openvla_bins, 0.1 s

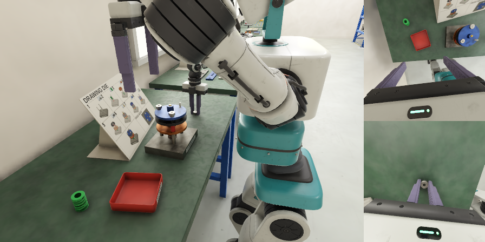R 75 -49 1237, 5 88 47, 88 19 -44, 24. L -96 -108 552, 5 88 47, 29 -46 84, 128. Base. Camera 1394, -5 -88 -47

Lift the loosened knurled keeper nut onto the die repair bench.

128 128 128 128 128 128 76 128 128 128 128 128 128 255 128 128 128
